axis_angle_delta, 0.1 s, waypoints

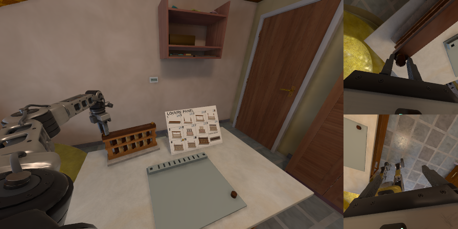R 320 -220 411, 0 0 -100, 0 -100 0, 110. L 301 710 217, 0 0 -100, 16 -99 0, 34. Base. Head 39 25. Camera 112 58 585, 70 57 -42, 63 -78 0

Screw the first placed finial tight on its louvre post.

right position: 0.0 0.1 0.0
left position: 0.1 0.0 0.0; rotation: 0.01 0.00 1.00 52.6
base: 0.0 0.0 0.0
head: -0.2 0.1
